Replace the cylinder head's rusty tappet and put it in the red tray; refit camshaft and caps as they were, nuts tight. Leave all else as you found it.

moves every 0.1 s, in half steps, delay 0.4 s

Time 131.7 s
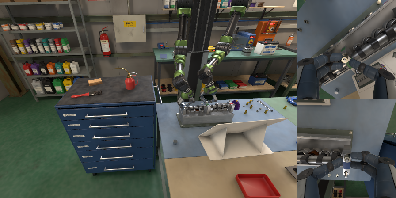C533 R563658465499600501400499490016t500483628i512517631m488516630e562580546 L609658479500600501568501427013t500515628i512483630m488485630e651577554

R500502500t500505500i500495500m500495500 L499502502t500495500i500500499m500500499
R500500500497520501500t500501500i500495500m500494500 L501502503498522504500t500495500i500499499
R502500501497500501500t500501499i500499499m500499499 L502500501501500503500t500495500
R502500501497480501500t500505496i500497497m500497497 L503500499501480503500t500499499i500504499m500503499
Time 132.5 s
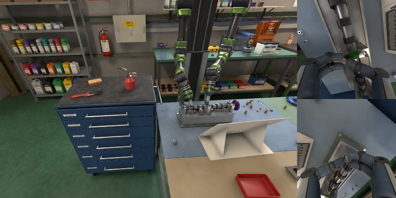C533 R563659465500600500436500577005t500487630i512510631m488510631e565585562 L608659479500600499468500405004t500508630i512486631m488488630e663582564

R503500506500372500500m500498499 L508498502500358500500m500506497
R502500508502368501500t500502500i500496499m500497499 L507498504498354499500t500493496i500507496
R502502508502368501500 L506498506498354499500i500508496m500507497
R502502508502368501500t500503499i500495498m500496498 L505498507499354497500
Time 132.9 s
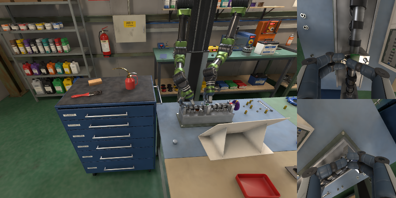C533 R564658465500600500412500547000t500492626i512509629m488508629e564583556 L609659479500600501510501401001t500507628i512488631m488490630e659581561

R501504507503370499500 L503498506500356500500
R499504506503372499500t500504499i500494498m500496498 L501498507503358499500t500494496i500507497m500505497
R502504505504406500500t500501500i500496498m500498499 L502498505503396499500t500497499i500503499m500502499
R502504505504454502500t500496502i500501500m500503500 L501498503503450499500t500501500i500499500m500499500
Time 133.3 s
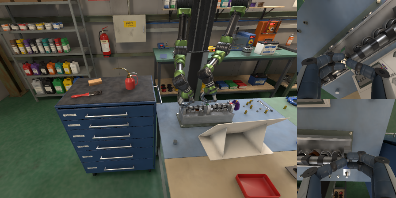C533 R564658465499600499404499472000t500493626i512509630m488508630e562579543 L610659479499600500582500442001t500507628i512488630m488491630e649575552

R503502504502522501500t500491503i500506500m500507501 L500498500502524501500t500502500i500498500m500498500
R504500502499578502500t500490504i500507501m500508501 L498496499501586503500t500503499i500496500m500497500
R502498501499616502500t500491503i500507502m500509502 L498496499501626503500t500504499i500496500m500495500
R502496501500630500500t500496501i500505501 L498494499500642500500t500506500i500495500m500495500
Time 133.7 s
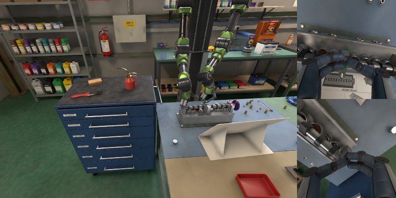C533 R563658466501600499447500415000t500493626i512509630m488508630e563574533 L610659480500600499598500519001t500508628i512488630m488491630e640564538

R502496501501632498500t500499500i500501500m500502500 L498496499498646499500t500507501i500498500
R502496501499632497500 L498498499498648499500t500504501i500501500
R503498499498632499500m500499500 L498500499499648502500t500502501
R501498498498632499500t500503500i500497500m500498500 L498500499499646502500t500498501i500502500m500502501
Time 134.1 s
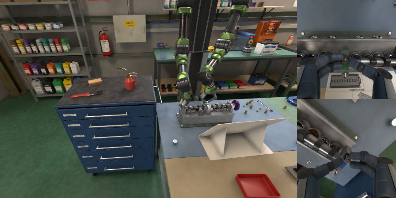C533 R563659465499600499424499435014t500484630i512515630m488515630e562576536 L610659479499600500599501486008t500511628i512485631m488488630e643569544

R502500496498626499500t500505500i500495500m500495500 L498500499499638502500t500496501i500505500m500504501
R501502498498616499500t500505500i500495500m500495500 L498502499496628503500t500495500i500505500m500505500
R501502498497596501500t500505500i500495500m500495500 L496502498496606503500t500495500i500505500m500505500
R500502500497558501500t500505500i500495500m500495500 L497502501495566504500t500495500i500499500m500501500
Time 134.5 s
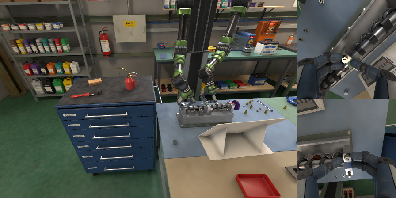C533 R563658465500600500400500508017t500482630i512516631m488517630e562581549 L609658479500600501553501415016t500517629i512483631m488485630e653578556

R500500500497522501500t500501500i500495500m500495500 L499502502498526504500t500495500i500498500
R501500503499500502500i500495500m500495500 L500502500501502503500t500495500m500500499
R502500501499484502500t500502499i500499500m500499500 L501500498501482503500t500499499i500502499m500502499
R504498502499454502500t500506497i500498498m500498498 L503498499500450500500t500497497i500505498m500505498
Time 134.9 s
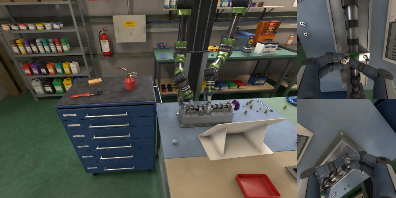C533 R563659465501600501429500570007t500487630i512512631m488512631e565584560 L608659479501600501479501402008t500512629i512488631m488488631e662582563

R505498503500422500500t500510494i500495496m500495496 L504498500500416500500t500496496i500507497m500508497
R504498505500396500500t500511493i500492495m500493496 L504498500500386500500
R504498505500382500500 L506498501500368500500t500495497
R503498506500374500500t500509495i500491495m500493496 L506496501498360499500t500494496i500506497m500507496
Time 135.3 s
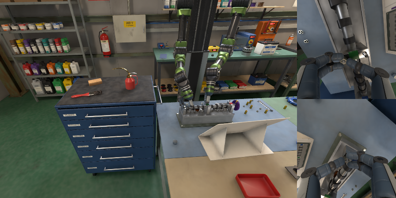C533 R563659465500600500435500576003t500488630i512508631m488509631e565585562 L608659478500600500470500405005t500508630i512486631m488487631e662582563

R502498508501370498500 L507496504498356499500t500493496m500508496
R502498508503370499500t500507497i500490494 L506498506498354499500
R502500508503370499500 L505498507501354498500i500507497
R501500507502370501500 L502498505501354498500
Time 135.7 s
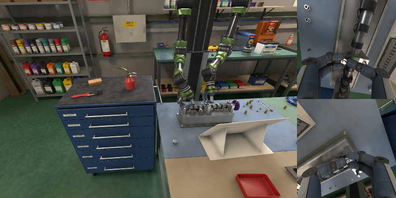C533 R564659465499600500408500540001t500491629i512510631m488509631e563583553 L609659479500600501518501402003t500508628i512488630m488489631e657580560

R499502506500370500500 L499500506501356498500
R498502504503400499500 L500500504501388498500
R501502503503442499500 L499498502501436498500
R501502503t500505498i500489492m500492494
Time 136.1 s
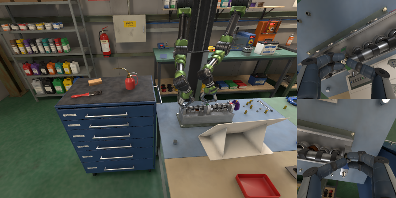C533 R564659466500600499410499456000t500492627i512510632m488509631e562578540 L610659479499600500591501459002t500508628i512488630m488490631e647573549

L500498500502494501500
hold
hold
Rt500504499 L502498501500500500500
